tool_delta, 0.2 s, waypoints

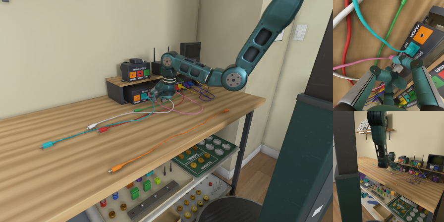R -38 338 878, -34 70 62, -34 -71 62, 29, tips 0 29 106, 17 10 152, -17 10 152. Base. Camera 370, 0 42 91, 100 -1 0

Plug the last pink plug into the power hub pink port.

R497485514500503497499t500500499i500500500m500500500 B500500500
